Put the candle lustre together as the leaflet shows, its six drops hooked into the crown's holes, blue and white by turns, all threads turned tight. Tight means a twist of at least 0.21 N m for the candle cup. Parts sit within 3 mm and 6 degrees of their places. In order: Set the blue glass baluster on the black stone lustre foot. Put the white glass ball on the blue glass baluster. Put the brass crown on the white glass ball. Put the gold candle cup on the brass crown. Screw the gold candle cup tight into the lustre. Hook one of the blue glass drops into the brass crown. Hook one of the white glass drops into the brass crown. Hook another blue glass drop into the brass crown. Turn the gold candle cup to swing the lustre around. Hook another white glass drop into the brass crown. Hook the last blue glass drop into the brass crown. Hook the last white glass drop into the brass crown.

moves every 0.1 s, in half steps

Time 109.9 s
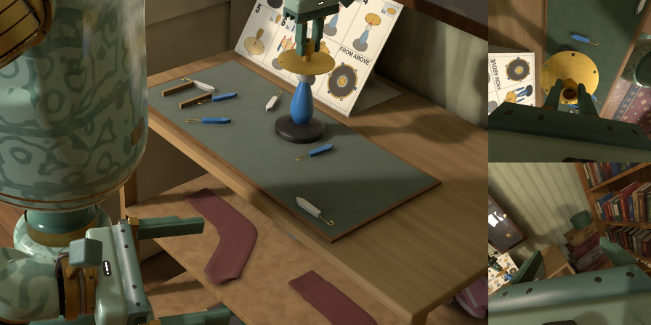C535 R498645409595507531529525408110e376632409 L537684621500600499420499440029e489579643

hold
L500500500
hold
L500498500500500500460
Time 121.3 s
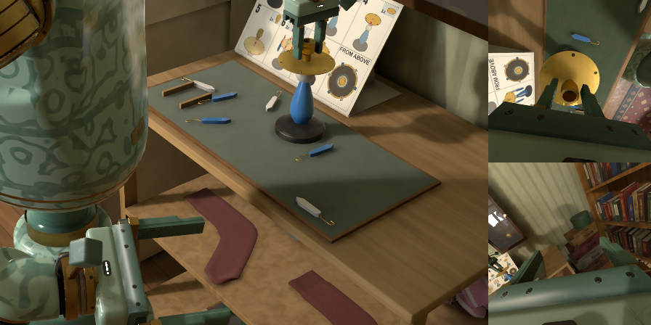C535 R498645409595507531529525408110e376633409 L537686621500600499420500440044e490580643

hold
L498498500
hold
L500500500500500500460
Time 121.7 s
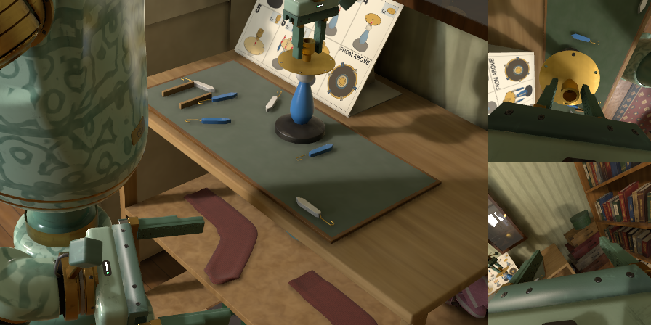C535 R498645409595507531529525408110e376632409 L537685622500600499420500440044e490580643

L500500500500500500460
L500498500500500500470
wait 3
L500500500
L500502500
hold
hold
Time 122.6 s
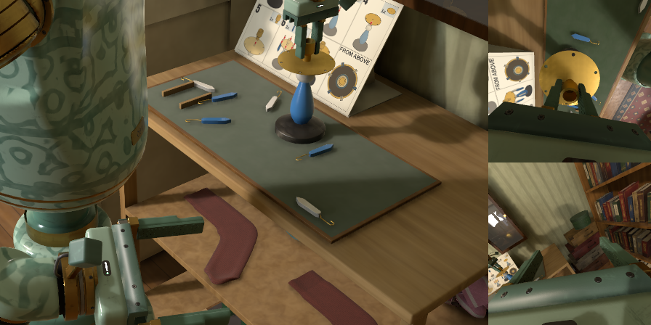C535 R498645409595507531529525408110e376632409 L537685622500600499420500440029e490580643

L500502500500500500515
hold
L500500500
hold
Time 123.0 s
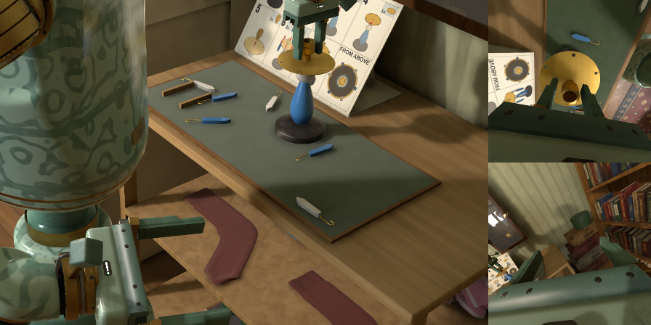C535 R498645409595507531529525408110e376633409 L537686622500600499420500440044e490580643

L498498500500500500460
L498500500498500500460
L500500500498500500467
hold
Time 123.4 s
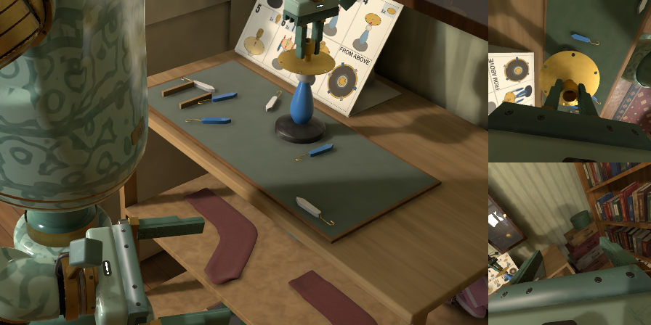C535 R498645409595507531529525408110e376632409 L537686622500600499420499440029e490580643

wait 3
L500502500
hold
hold
L500502500500500500515
hold
hold
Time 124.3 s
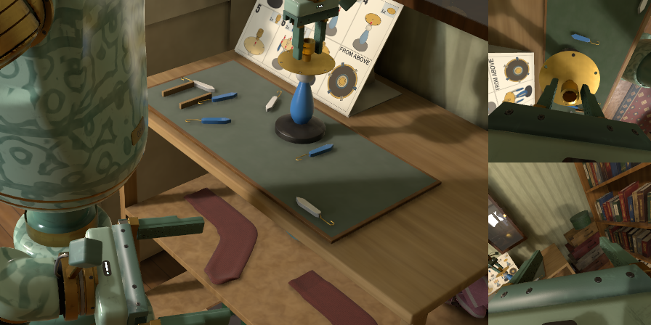C535 R498645409595507531529525408110e376633409 L537686622500600499420500440044e490580643

L498498500
L498498500500500500460
L500498500500502500460
L500500500500502500460
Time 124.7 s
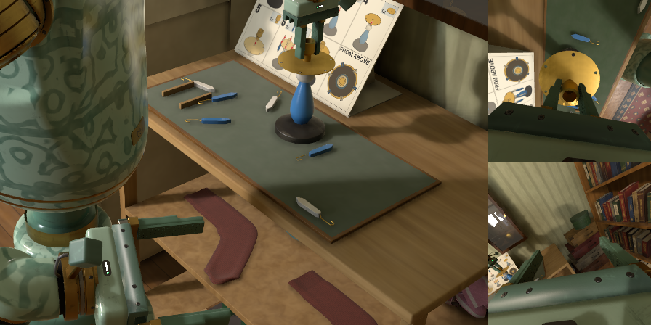C535 R498645409595507531529525408110e376633409 L537686622500600499420499440029e490580643

L500500500500500500490
L500500500500500500490
L500500500500500500490
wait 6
L500502500
hold
hold
L500502500500500500515
L500500500
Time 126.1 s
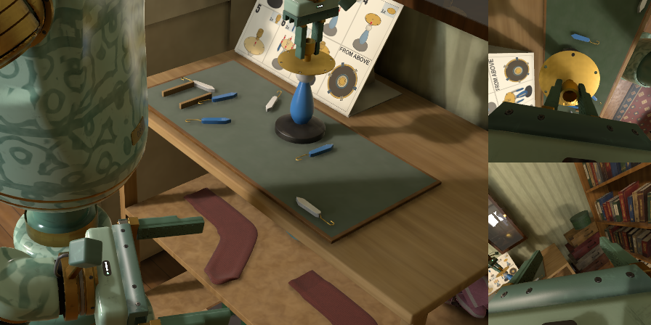C535 R498645409595507531529525408110e376632409 L537686622500600499420499440029e490580643

hold
hold
L498500500500500500460
L500500500500500500460
